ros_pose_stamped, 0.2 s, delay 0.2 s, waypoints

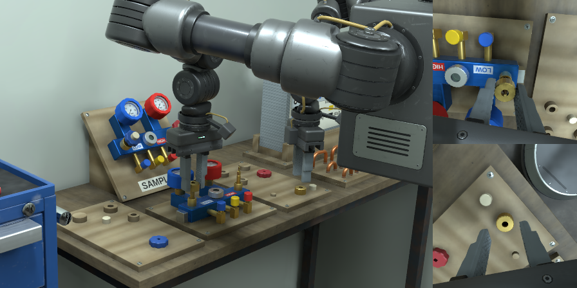R 378 -192 49, 0 0 -100, -79 62 0, 39. L 483 93 78, 0 0 -100, 31 95 0, 26. Base. Camera -340 1237 595, 53 -79 -29, -82 -57 4
right_pose: {position: {x: 0.3781, y: -0.1922, z: 0.0490}, orientation: {x: 0.438, y: -0.899, z: 0.002, w: 0.001}}
right_gripper: {position: 0.0395}
left_pose: {position: {x: 0.4829, y: 0.0929, z: 0.0784}, orientation: {x: -0.157, y: -0.988, z: 0.001, w: 0.000}}
left_gripper: {position: 0.0259}
base: {forward: 0.0000, left: 0.0000, turn_left: 0.000}

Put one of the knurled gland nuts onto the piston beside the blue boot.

right_pose: {position: {x: 0.3784, y: -0.1916, z: 0.0495}, orientation: {x: 0.438, y: -0.899, z: 0.001, w: 0.001}}
left_pose: {position: {x: 0.4829, y: 0.0929, z: 0.0524}, orientation: {x: -0.159, y: -0.987, z: 0.002, w: -0.002}}
left_gripper: {position: 0.0156}
base: {forward: -0.0002, left: 0.0000, turn_left: 0.000}
